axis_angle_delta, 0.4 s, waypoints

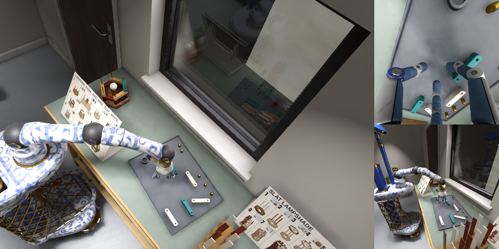R 495 -473 68, 1 0 -100, 98 -18 1, 44, tips 0 -30 146, 26 15 147, -26 15 147. Base. Camera 55 -815 1423, 47 30 -83, 71 -69 15

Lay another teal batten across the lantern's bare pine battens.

position: 0.0 -0.1 0.0; rotation: 0.98 0.16 0.13 0.1; gripper: 4.4; thumb: 0.0 0.0 0.0; index: 0.0 0.0 0.0; middle: 0.0 0.0 0.0
base: -0.1 -8.3 0.1
